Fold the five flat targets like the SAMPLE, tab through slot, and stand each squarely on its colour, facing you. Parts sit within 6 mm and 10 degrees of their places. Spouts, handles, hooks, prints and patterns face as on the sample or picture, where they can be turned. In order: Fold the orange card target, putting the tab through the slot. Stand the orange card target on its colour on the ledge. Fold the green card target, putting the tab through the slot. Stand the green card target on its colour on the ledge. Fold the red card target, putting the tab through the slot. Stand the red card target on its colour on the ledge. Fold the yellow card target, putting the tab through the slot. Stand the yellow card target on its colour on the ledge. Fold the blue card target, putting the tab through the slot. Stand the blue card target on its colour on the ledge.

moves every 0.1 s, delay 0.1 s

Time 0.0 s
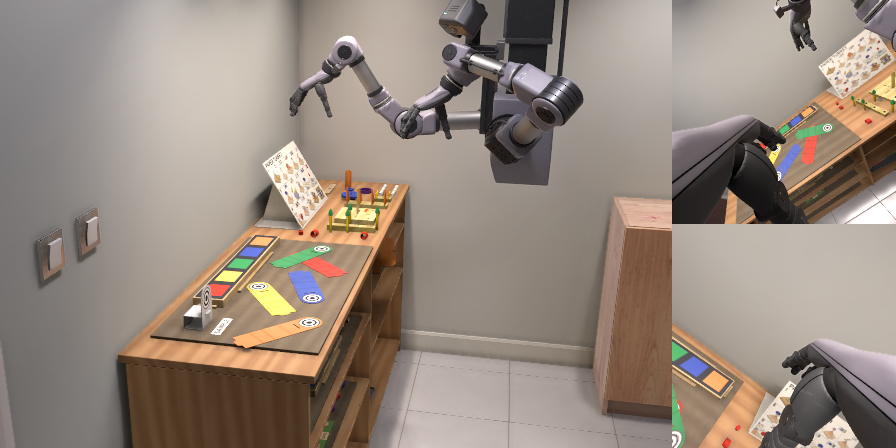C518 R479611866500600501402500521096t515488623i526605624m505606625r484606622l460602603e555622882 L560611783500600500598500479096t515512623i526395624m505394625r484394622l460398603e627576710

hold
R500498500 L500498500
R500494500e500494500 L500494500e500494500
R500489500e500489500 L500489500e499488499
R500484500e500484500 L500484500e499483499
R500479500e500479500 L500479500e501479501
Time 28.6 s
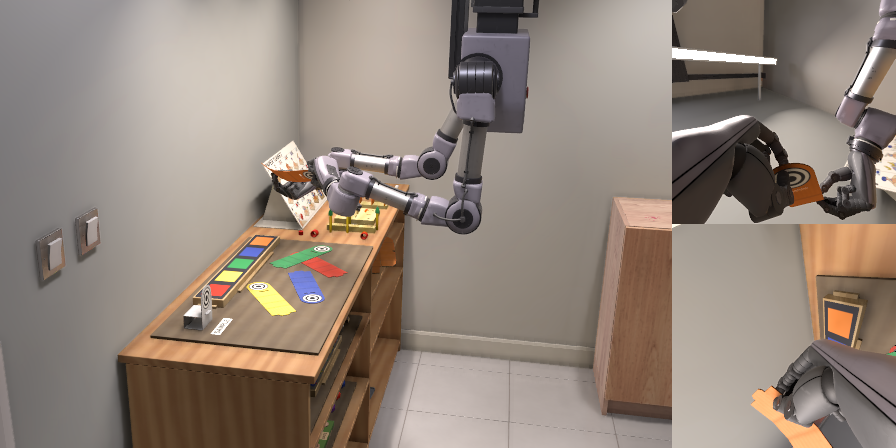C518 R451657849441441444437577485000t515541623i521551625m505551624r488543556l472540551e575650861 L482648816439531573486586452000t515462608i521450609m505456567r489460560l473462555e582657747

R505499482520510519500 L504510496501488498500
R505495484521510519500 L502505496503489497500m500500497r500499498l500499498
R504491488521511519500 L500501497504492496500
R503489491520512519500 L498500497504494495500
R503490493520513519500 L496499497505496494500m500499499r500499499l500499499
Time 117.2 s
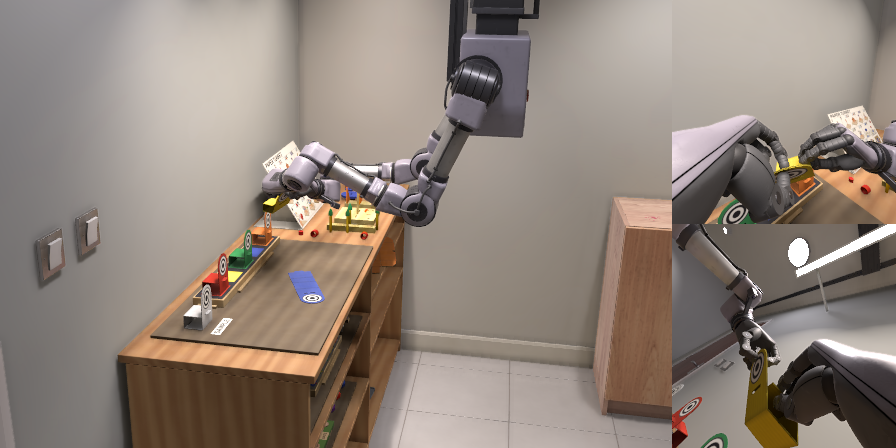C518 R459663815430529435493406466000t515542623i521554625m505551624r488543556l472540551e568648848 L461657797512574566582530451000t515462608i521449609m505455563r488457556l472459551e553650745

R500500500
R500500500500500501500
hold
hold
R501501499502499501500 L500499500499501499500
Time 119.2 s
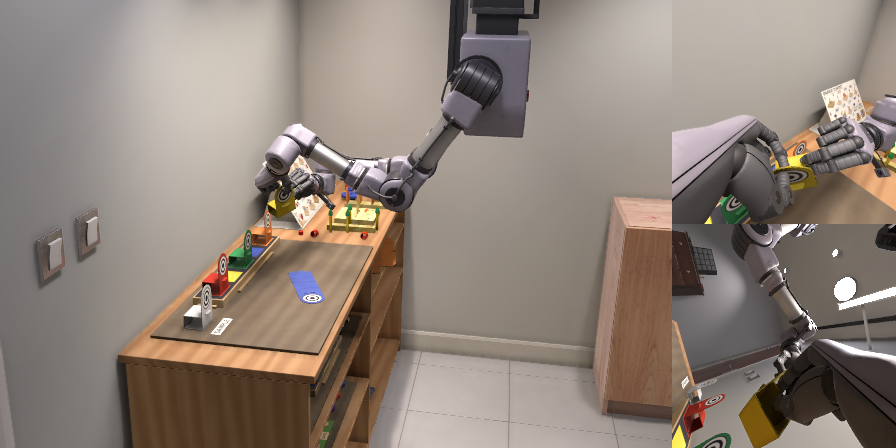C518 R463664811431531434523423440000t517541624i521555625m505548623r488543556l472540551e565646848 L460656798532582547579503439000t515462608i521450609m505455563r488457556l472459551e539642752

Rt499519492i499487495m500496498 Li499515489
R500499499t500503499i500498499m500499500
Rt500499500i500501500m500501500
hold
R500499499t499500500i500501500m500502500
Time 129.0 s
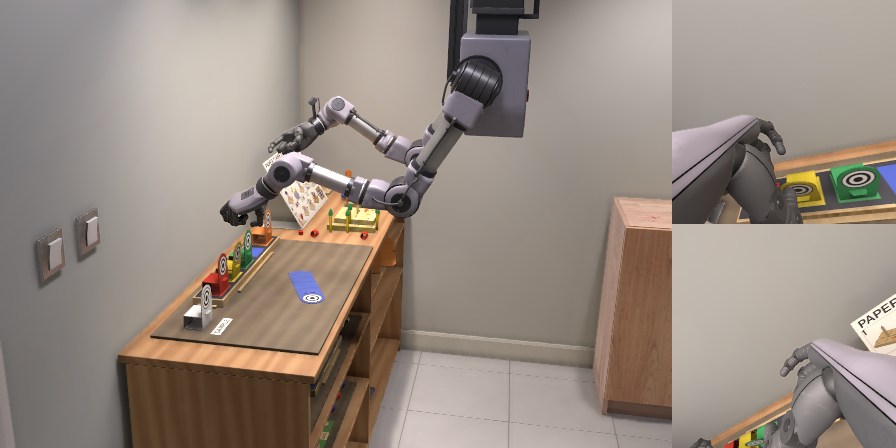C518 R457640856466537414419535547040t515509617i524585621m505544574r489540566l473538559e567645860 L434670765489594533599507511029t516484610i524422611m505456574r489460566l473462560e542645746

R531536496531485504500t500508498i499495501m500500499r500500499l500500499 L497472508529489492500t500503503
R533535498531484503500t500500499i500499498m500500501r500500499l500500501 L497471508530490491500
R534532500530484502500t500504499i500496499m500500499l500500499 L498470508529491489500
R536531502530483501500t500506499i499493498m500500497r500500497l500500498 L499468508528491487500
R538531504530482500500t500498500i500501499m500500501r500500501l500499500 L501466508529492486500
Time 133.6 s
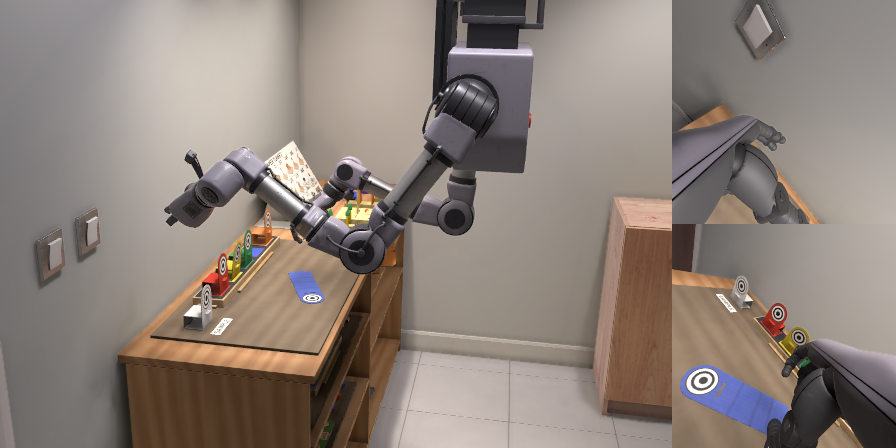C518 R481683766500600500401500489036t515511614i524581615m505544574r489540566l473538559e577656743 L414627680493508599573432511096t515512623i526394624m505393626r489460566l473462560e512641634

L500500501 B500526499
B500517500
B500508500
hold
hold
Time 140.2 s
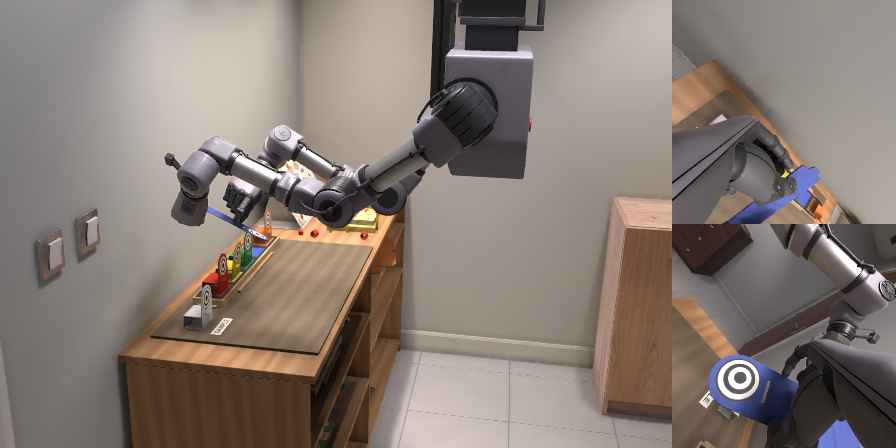C518 R435656723456589485480474405037t515511614i524581614m505545563r488542556l472539552e531640732 L409642718506520598548413514009t515464625i522441625m505441626r489460566l473462560e499623659

L501501507t500494500i499505500m500506500
Lt500495500i499506500m500506500
L500500500t501493498i500503499m500503499
Lt502480492i499509496m500508495r500500498l500500498
Rt501512498i499489497 Lt504469484i499514493m500513491r500500497
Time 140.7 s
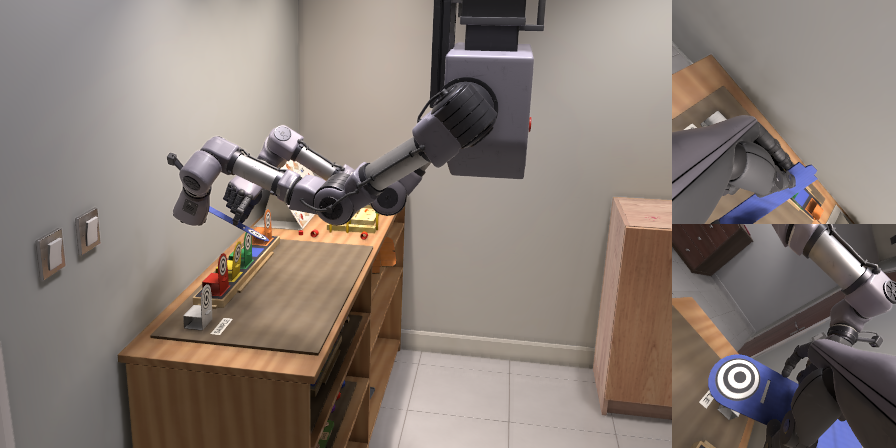C518 R435656723456589485480474405037t516511614i524581614m505545563r488543556l472540551e531640732 L409642721506520598548413515000t515460625i521446626m505446626r489460566l473462559e500622661

R501499500t501504500i500496500 Lt505467482i499516492m500516490l500500497
R502497500t500499501i500500501 Lt505468483i499517492r500500497
R503494501i500501501 Lm500516491r500500497l500500498
R504492502t500498502i500501502 Ll500500498
R506488502t500496505i500504505m500499504r500499504l500499503 Lr500500497l500500498
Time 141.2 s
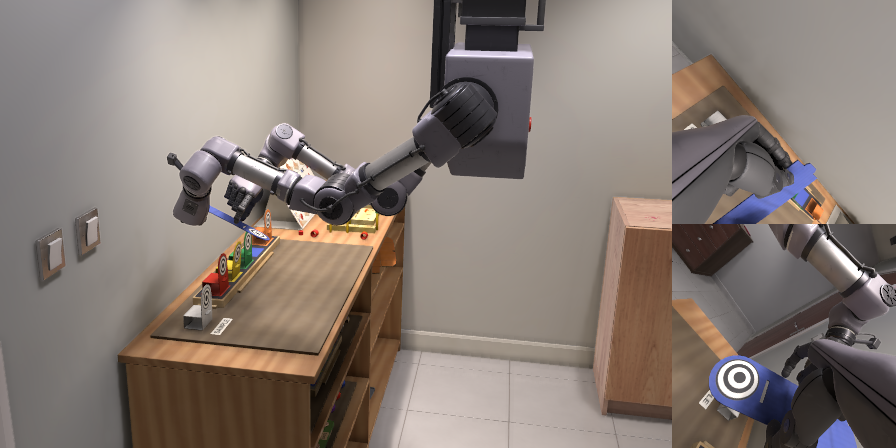C518 R436654724456589485480474405037t515510614i524581615m505545563r488543556l472540551e532640732 L409642721506520598548413515000t514457624i521446625m505447625r489460561l473462556e500622661

R506486502t500497506i500504506m500498507r500498506l501498505
R504491501i500504505m500498508r500497507l501497506 Lr500499497l500499498
Rm500500506r500499505l500498505
Rt500499501m500501504r500499504l500499504
R500500500m500501503 Lr500499499l500499498
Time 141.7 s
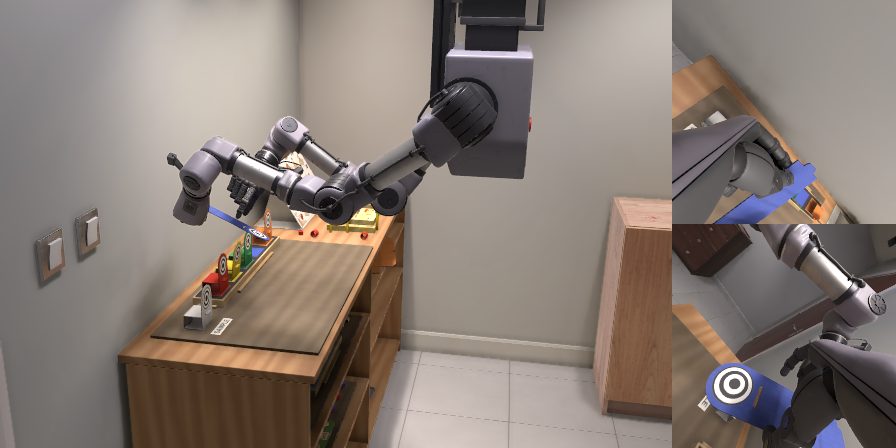C518 R438650724456589485480474405043t515507621i524587622m505543572r489540564l473537557e532640732 L409642721506520598548413515000t514457624i521446625m505447625r488459557l473461553e500622661

R502500501t500501497i500498497r500500502 L500500500501500500500
R509500502497501503500t501506492i500495493 L500502496505499498500
R517499504493502506500t501509488i500492489 L502504492509497495500r500499499l500499499
R525498506490504508500t500510490i499491490 L504506488513496492500
R529495507488504510500t499510494i499490494 L503507486516496490500
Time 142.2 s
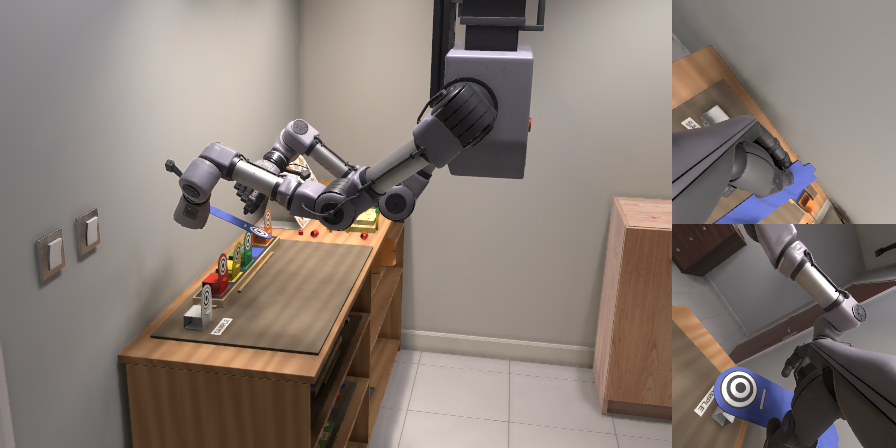C518 R443649725451585480480467408033t516514612i524579613m505544574r489540566l473537559e537644734 L410643719504510599543410508000t514457624i521446625m505447625r488458556l472460551e500625659

R528492505486504512500t499511498i499490498 L503507484517495490500
R525490503486504512500t500511500i499490500 L503507485517495490500
R521488501486504511500t501505500i500498500 L504507486517495490500
R517487498486503511500i500498499m500500499r500500499 L503507485517495490500
R514488495486503512500t500494500i500498500m500500501r500499500 L504507485517495490500
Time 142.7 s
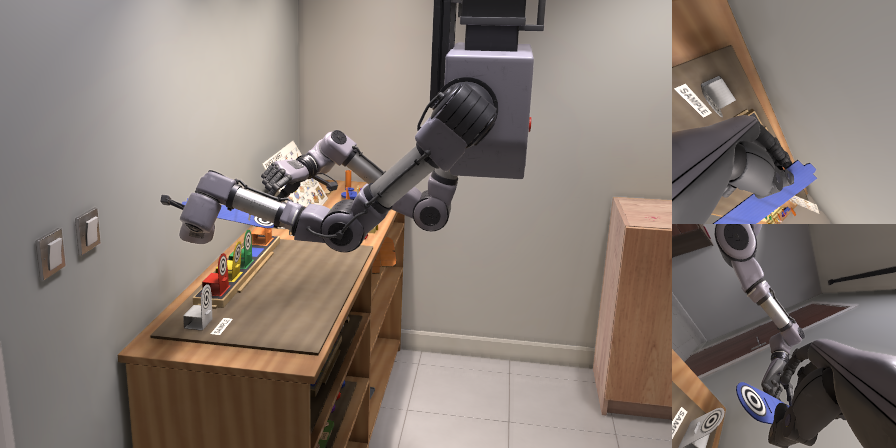C518 R456643727433566466482441421013t516527608i523568610m505544574r489540566l473537559e561653744 L411646711493478597525405481000t514457624i521446625m505447625r488457556l472460551e504633647

R510489493486503512500t500497500i500495500r500499500 L503506486517495490500
R507491490486503512500t500502500m500500501r500500501 L503507486518495490500
R504493489486503511500t500504500i500497500 L504507486517495490500
R503496489487503510500t500505500r500501500 L504505487515496492500
R502498491489502509500t500504500 L503505490513496493500
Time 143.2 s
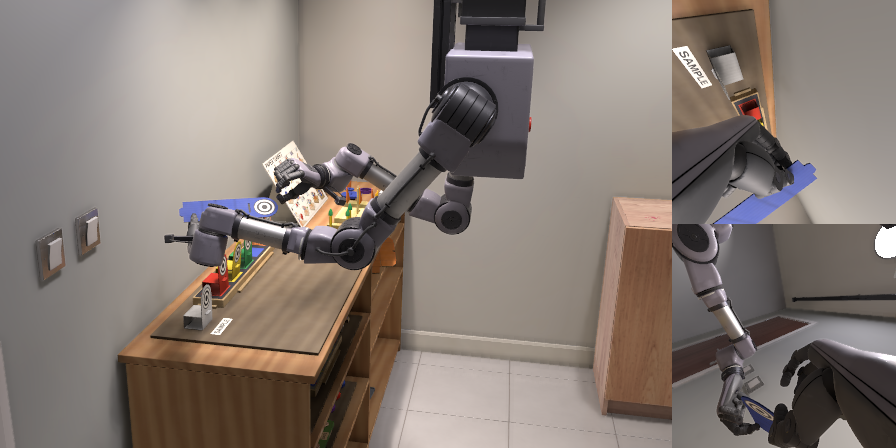C518 R460636722419540457493420440011t516527609i522563610m505544575r489540567l473537559e575656746 L413648702478451585511413453000t514457624i521446625m505447625r488457556l472460551e508639638

R501499493492501506500t500501499i500497499m500500499 L502504493510497494500
R500498495494501504500t500505498i499493497m500500497r500500497l500501498 L501502495507498496500
R500499496496500503500t500501500i500501500m500500499r500499500l500500501 L501501496504499498500
R500500498498500502500i500503501m500500501r500500501l500500501 L501501498502500499500
hold
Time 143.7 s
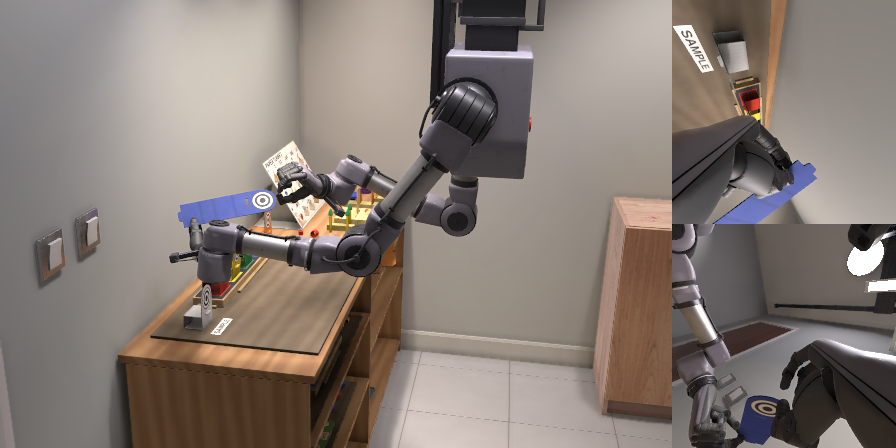C518 R461635718415526454500413450005t516531608i522560608m505544573r489540565l473538559e578656743 L413649699470442576507420441000t514457624i521446625m505447625r488457556l472460551e511642634

hold
R493504496500500501500t500501500i500498500 L500500500500500500500
R487508492t500505500i500495500
R487507491
R491504494i500495500
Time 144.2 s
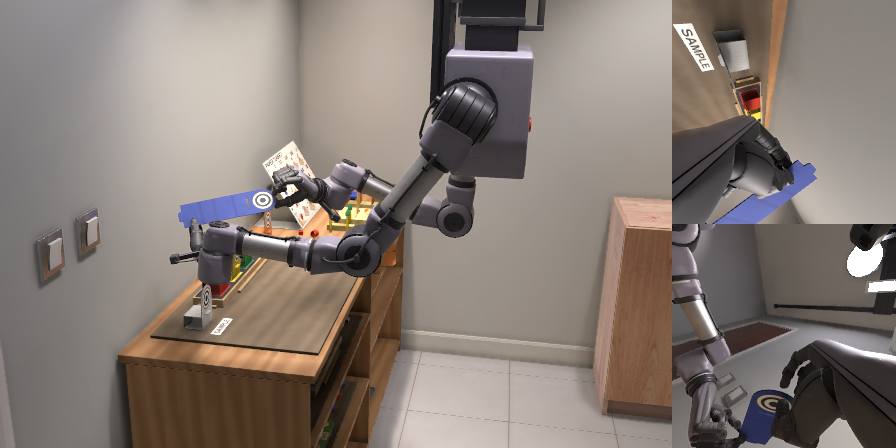C518 R457637716415525454501413451003t516533608i522560610m505544574r489540567l473537560e576656740 L413649699470441575506420440000t514457624i521446625m505447625r488457556l472460551e511642633

R495501498500500500500t500503500i500495500
R498500500i500495500
Rt500503500i500495500
Rt500503500i500495500
Rt500504500
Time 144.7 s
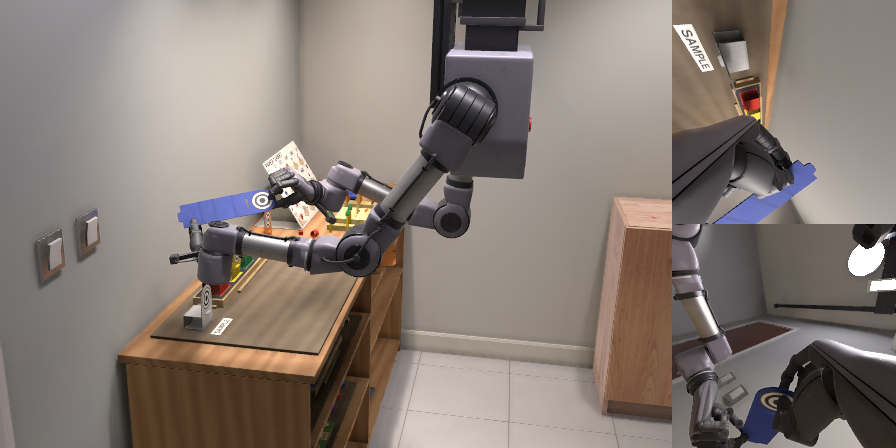C518 R455638715415525454501413451000t516537609i521552610m505543573r489540567l473537560e574656738 L413649699470442575506420440000t515457624i521446625m505447625r488457556l472460551e511642633

R500501500t500502498i500497498r500500499 L501500501500498503500
R500503500500501500500t501510494i499491493m500500498r500500497l500500498 L501501501499496505500
R500505500t503516490i499485488m500500497 L501502500497494508500
R500505500500502500500t503518489i499484488m500500497r500500497l500500497 L501502500496492511500
R501506500t504519489i499483487m500500497r500500497 L502502500496491512500
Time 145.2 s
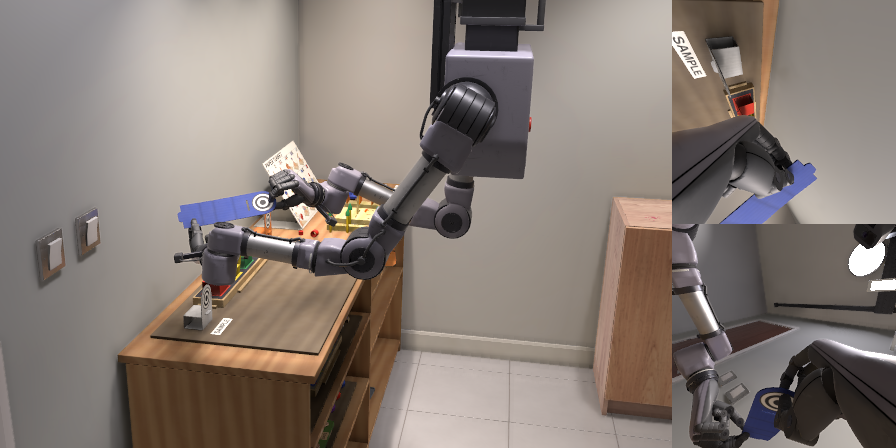C518 R455639715414525455501413451000t515539608i521550609m505544571r489540564l473537558e574656738 L413650699470441575518419444000t514457624i521446625m505447625r488457556l472460551e513643634

R502507500500502499500m500500497r500500497l500500498 L503503500496490514500
R503509500501503499500m500500497r500500497l500500498 L504503500496488517500
R504510500501504499500m500500497r500500497l500500498 L506503501495487520500t506469484i499518492
R507514500500507499500 L512507504493486523500
R510517499500510498500m500500497r500501497l500501498 L518509508492486525500
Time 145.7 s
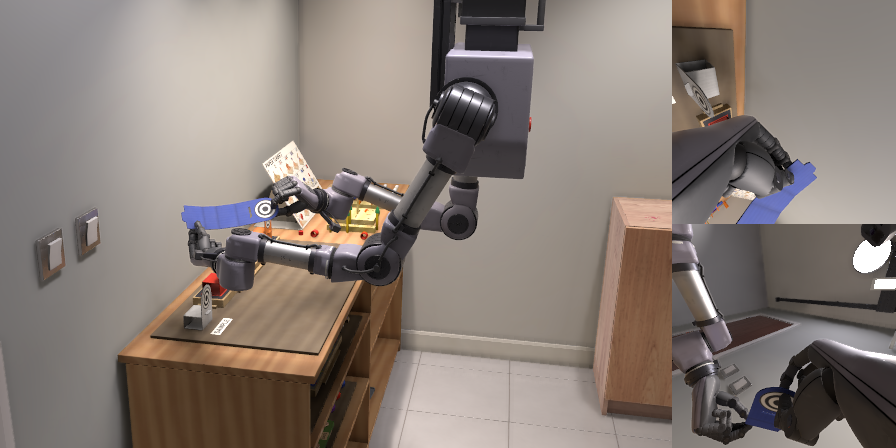C518 R457644715412526461496414450000t515539608i521550609m505544567r489540559l473537555e578657736 L416651699474439575554427459000t515457624i521446625m505447625r488457556l472460551e522648636

R511515500498510496500 L521507509491487525500
R509509501496510496500 L518502509490487526500
R504504502495508496500m500501498r500501499l500501498 L513496508489486526500
R501502502494506496500 L510495505489485525500
R498500503493504495500 L507494504489485525500
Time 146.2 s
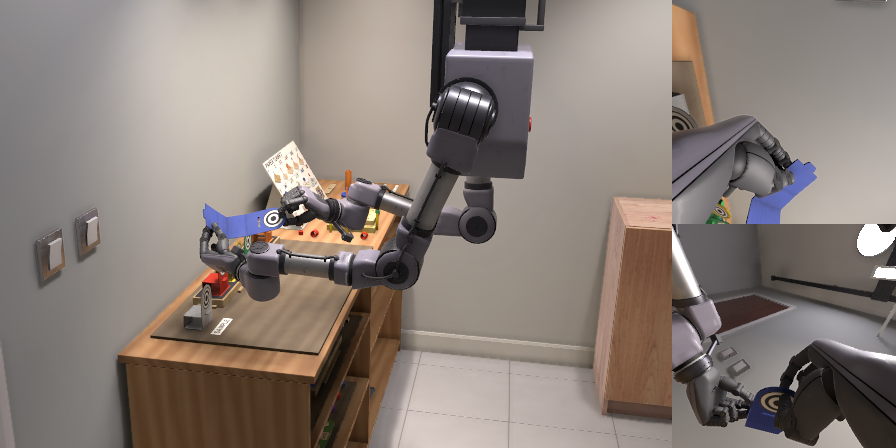C518 R462650716408531475482412457000t515539608i521550609m505544564r488542557l473539552e588656726 L424652703483443580590457489000t515457624i521446625m505447625r488457556l472460551e532651640

R496499504492503494500 L505494503488485525500
R494499506492503494500r500501499l500501499 L502493503487485525500
R492499506491502493500 L500494504486486525500
R489498507490501491500 L499495505484486524500
R488498508490501490500 L498495505483487524500
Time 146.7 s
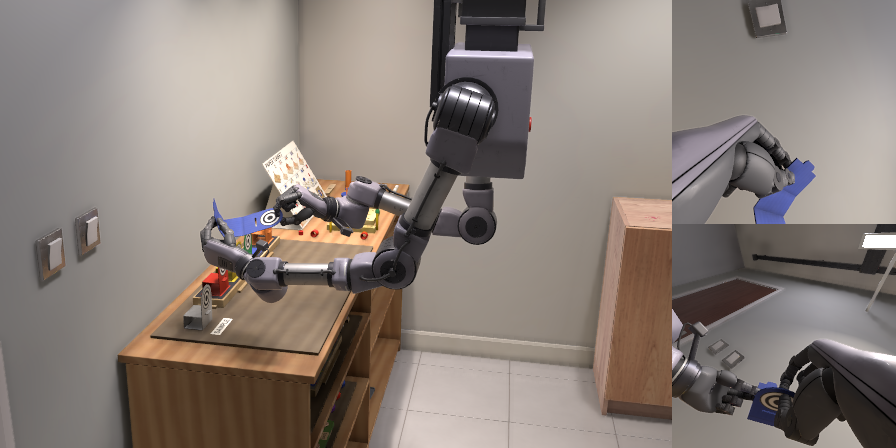C518 R459650719411538474469409473000t515539608i521550609m505545563r488543556l472540551e587656722 L426650706483456588598503521000t516457624i521445626m505448625r488457556l472460551e530651640

R488499509489500489500 L498496506482488523500
R487500509487499488500 L497497506481489522500i498520490m500513492
R487500508487498487500 L499499505479490521500
R490501507488498485500 L501500504478491521500
R493502506489497484500 L505502503478493522500
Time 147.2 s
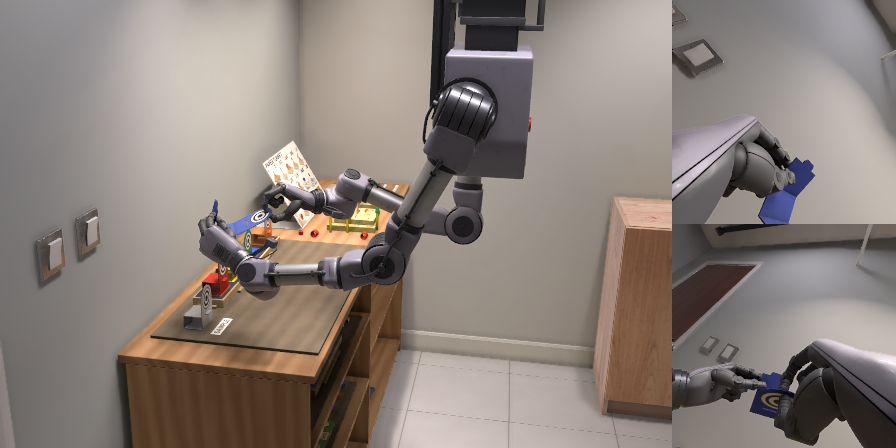C518 R452650723422550462449414492000t515539608i521550609m505545563r488543555l472540551e579656722 L425649709476482595580551530000t516457624i521445625m505449624r488457556l472460551e525648640

R495502504489497484500 L507503502479494522500
R497502503491496484500 L509504501480496523500
R498502502492495483500 L511506500480497523500
R496501503493494482500 L510506500479499524500
R495502502495494482500 L509507500480500523500t503469484m500512493
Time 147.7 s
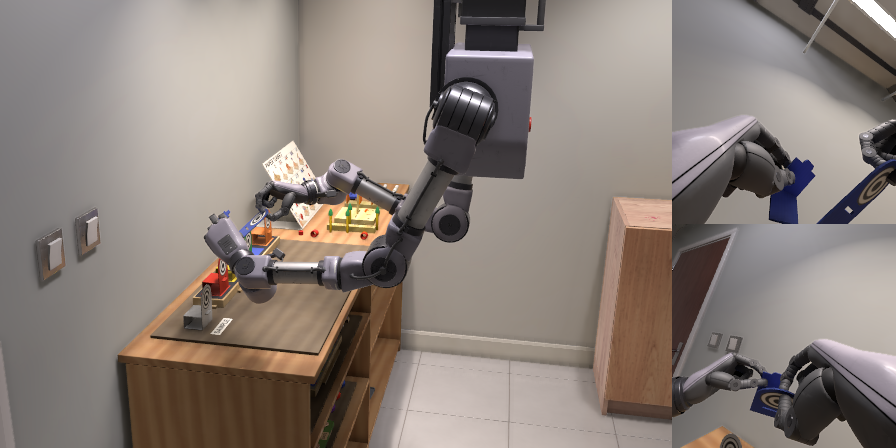C518 R450652725444562446425433501000t515539608i521550609m505545563r488543555l472540551e571655725 L429653710469508595548588508000t516457624i521445625m505449625r488457556l472460551e525649637

R493502502497493480500 L508507500480501524500
R491502502498492479500 L509509500481503523500
R490502502499492480500 L507508501483504521500
R491503500501492482500 L506508501485504518500
R493502499502494486500 L505507501489504514500
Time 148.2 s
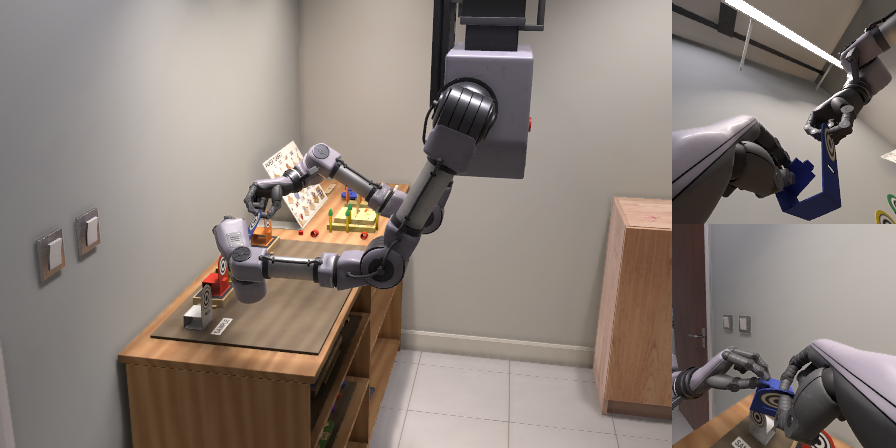C518 R447653725477574437407464492000t515539608i521550609m505545563r488543555l472540551e555652733 L434658710465527590507596474000t515457624i521445625m505448625r488457556l472460551e524649635

R494502499502495489500 L505506501492504510500
R497502500501497493500 L503503501495502506500
R499501500501498496500 L502502501497501503500
R499501499501499498500
R499500499
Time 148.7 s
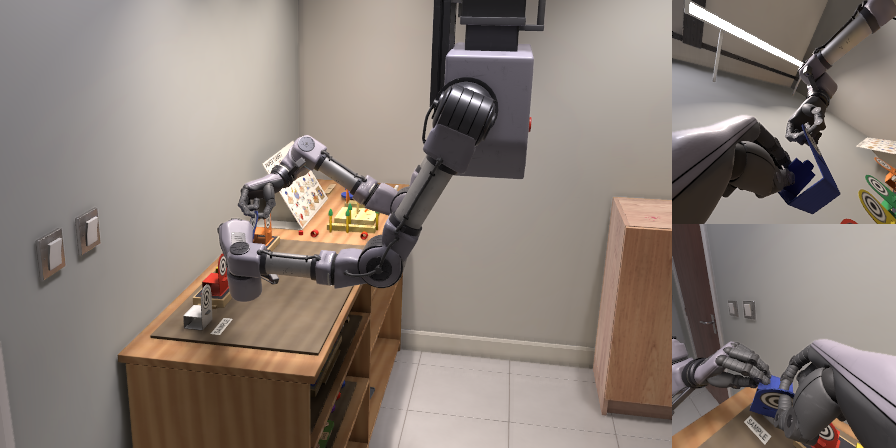C518 R446654725493578438403479485000t515539608i521550609m505545563r488543555l472540551e546648735 L436661710465532588493593463000t515457624i521445625m505448625r488457556l472460551e522648635

hold
hold
R499500500501499497500 L502501501498502505500
R497500499502498493500 L505501502496503510500
R496499499503497493500 L505500502496504510500
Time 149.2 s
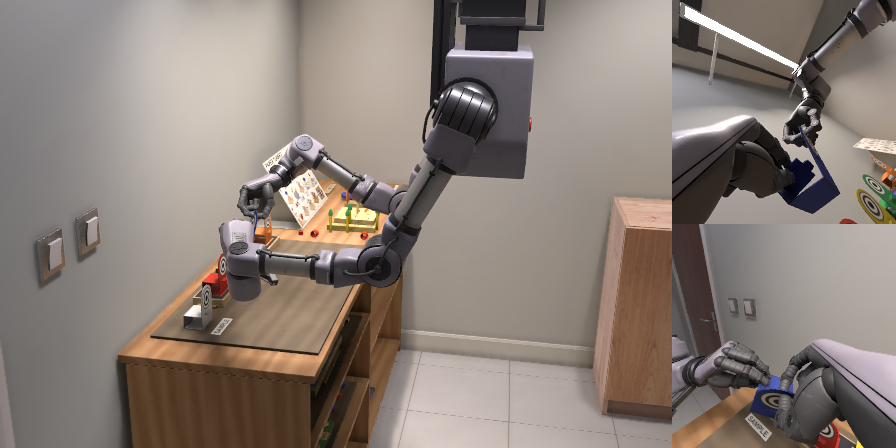C518 R446655725496579438403483484000t515539608i521550609m505545563r488543555l472540551e544648735 L437661710465532588487592462000t515457624i521445625m505448625r488457556l472460551e522648635

R497499499503497493500 L506499503496504510500
R498499499503498494500 L505499503496503508500
R498499499502498496500 L504500502497502506500
R499500499502499497500 L503501501498502505500
R499500499502499497500 L502502500498502504500
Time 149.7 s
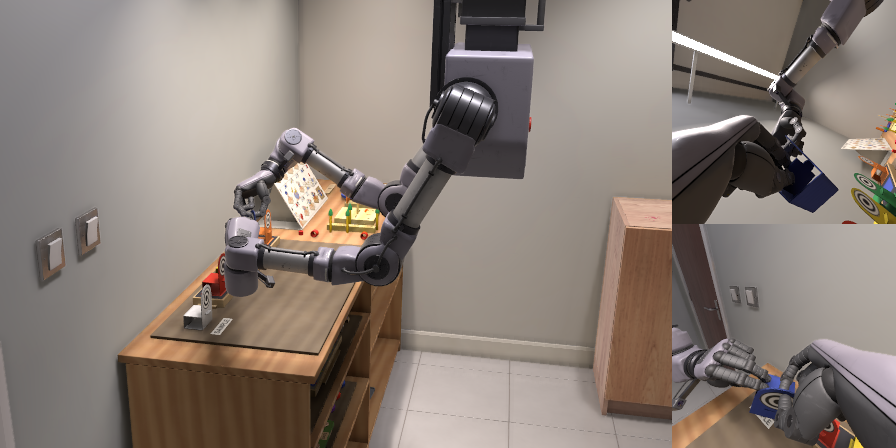C518 R444654725507581442402494480000t515539608i521550609m505545563r488543555l472540551e537644734 L439661711465532588471586457000t515457624i521445625m505448625r488457556l472460551e521647636

R499499499501499497500 L502502500498502504500
R499499500501499498500 L502503501498501503500
R501501501499500502500 L504503501501499497500
R503501501497502506500 L506503501504497491500
R504501501497503507500 L507503502504496489500
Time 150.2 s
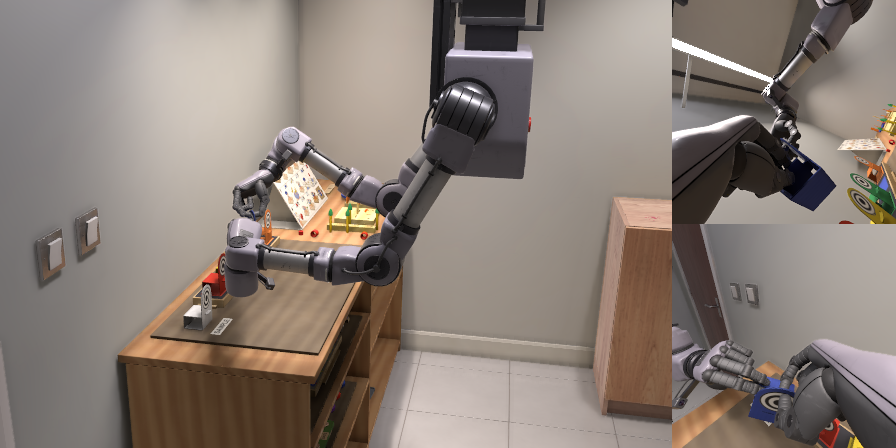C518 R444654725507581442402494479000t515539608i521550609m505545563r488543555l472540551e536643734 L441662712465532588470585457000t515457624i521445625m505448625r488457556l472460551e522648636

R503500501498503506500 L505501502504496490500
R501500501499501504500 L502500501
R500500500
L500500501500500500500
hold
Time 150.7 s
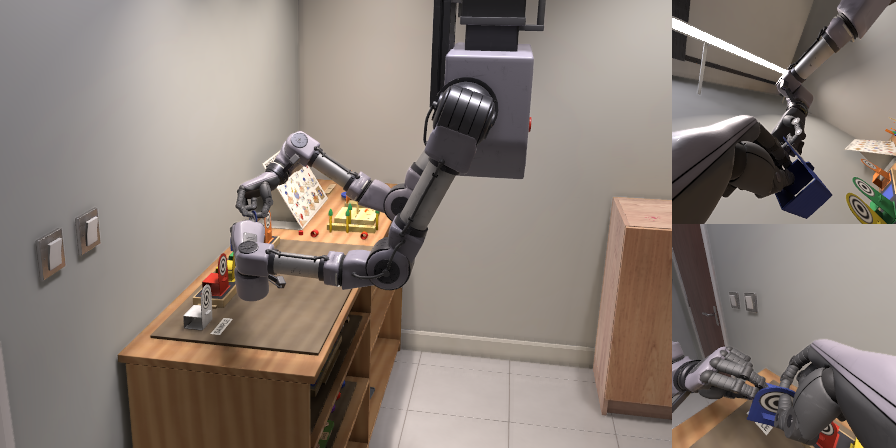C518 R445654725500580440403486482000t515539608i521550609m505545563r488543555l472540551e541646734 L442662712465532588482590460000t515457624i521446625m505448625r488457556l472460551e527650636

Lt502476489i499515494m500510495
Lt500492497i500505498m500503498
L500500500t500501500i500499500m500499500
hold
Li500499500m500499500
Lt500500499i500499500m500499500
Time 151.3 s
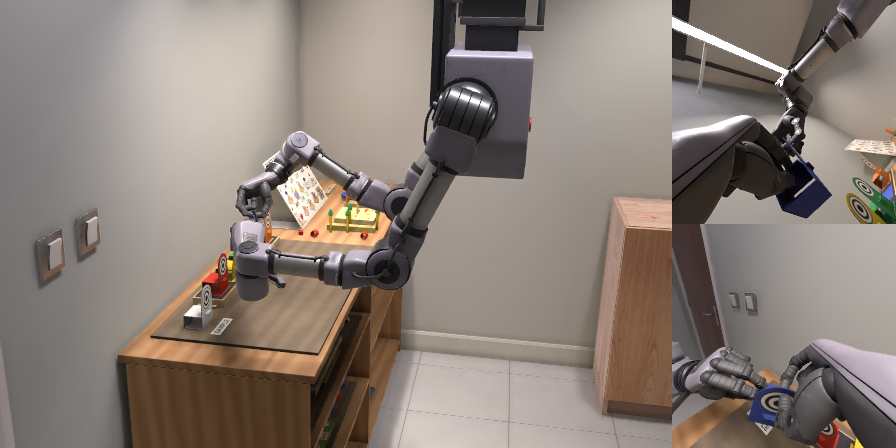C518 R445654725500580440403486482000t515539608i521550609m505545563r488543555l472540551e541646734 L443662712465532588482590460000t515460625i521444626m505446625r488457556l472460551e527650636

Lt500502500i500497500m500497500
Lt500508500i501493500m500493500r500501503l500501502
Lt500511500i501491500m500490500r500502506l500501504
Lt500508500i501494500m500493500r500503507l500501505
Li500499500m500497500r500501506l500501505
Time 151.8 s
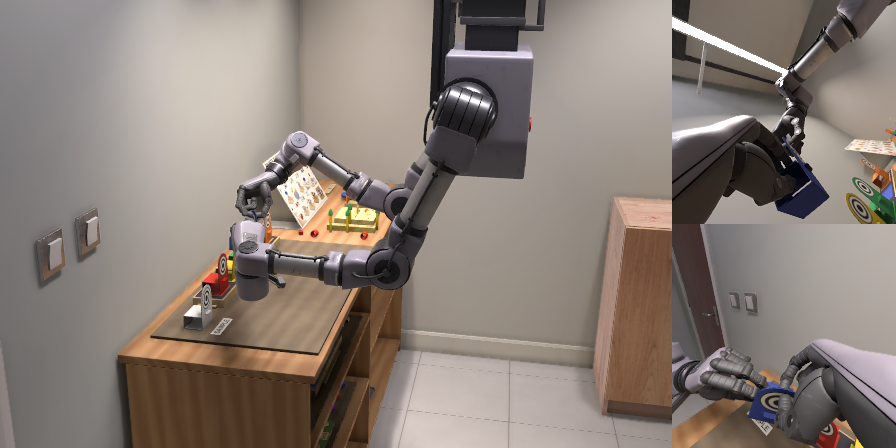C518 R445654725500580440403486482000t515539608i521550609m505545563r488543555l472540551e541646734 L443662712465532588482590460012t515466624i522438625m505439625r488458559l472461553e527650636

Lr500500504l500501504
L501499499r500500503l500501503
L502498496l500501502
L503498492
L505496488
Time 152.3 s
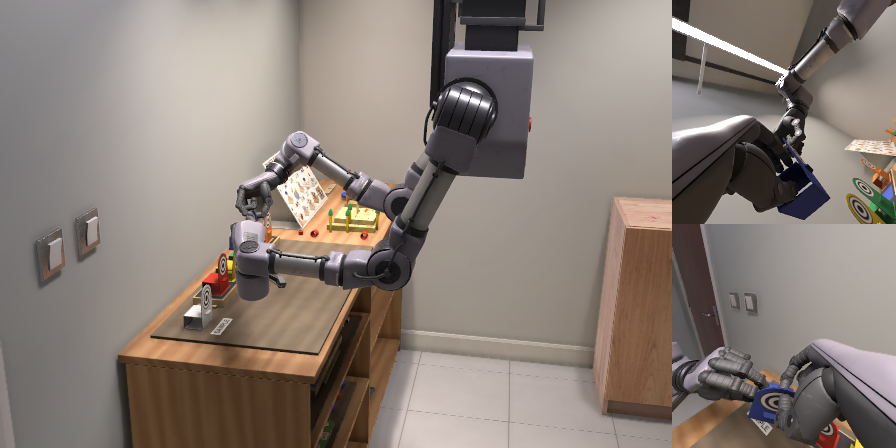C518 R445654725500580440403486482000t515539608i521550609m505545563r488543555l472540551e541646734 L443662712465532588482590460018t514470624i522437625m505436625r489460566l473462559e527650636

L506494485
L505496486
L503497491
hold
hold
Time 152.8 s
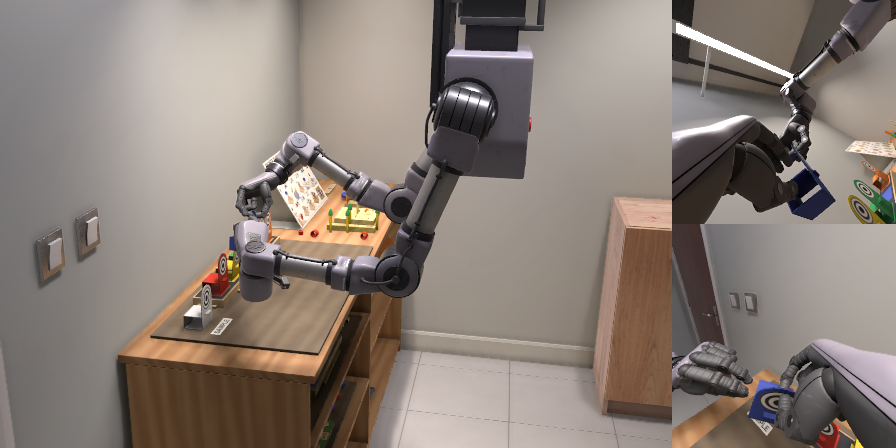C518 R445654725500580440403486482000t515539608i521550609m505545563r488543555l472540551e541646734 L446660705465532588482590460018t514470624i522437625m505436625r489460566l473462559e531652630

L500500500
hold
R500501501 L500499498
R501504508500502499500 L501497489
R503507516501504498500 L502494478499499502500
R505511524503506497500 L499491468495499506500
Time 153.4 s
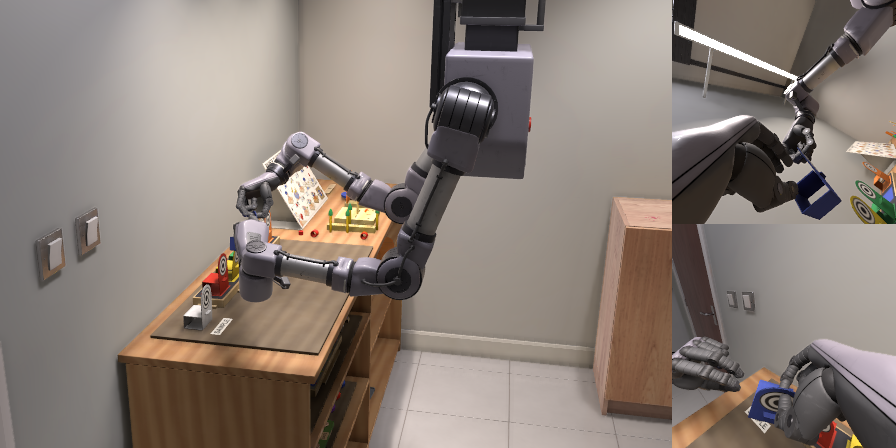C518 R445656727499580440402487484000t515539608i521550609m505545563r488543555l472540551e541646736 L446659702465532588482590460018t514470624i522437625m505436625r489460566l473462559e532652629

R507515533504508496500 L494489462492499508500
R509517542504509495500 L489488465491499510500
R511519550505510494500 L487490471491498510500
R512518553506511495500 L487492480493498508500
R513516552506511495500 L489495487495499506500
